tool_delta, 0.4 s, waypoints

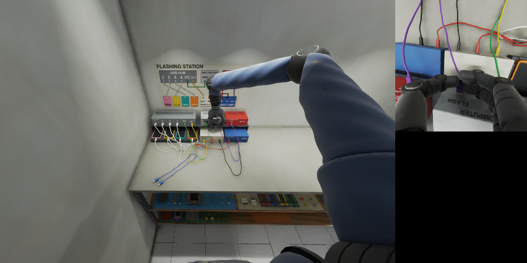R 144 634 806, 13 99 8, -99 13 -5, 2, tips 0 -15 160, 15 4 158, -15 14 160. Base. Camera 760, 0 65 76, 100 0 0

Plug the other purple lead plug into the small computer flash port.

R497500500505500501498t500510493i500496498m500490496 B500500500
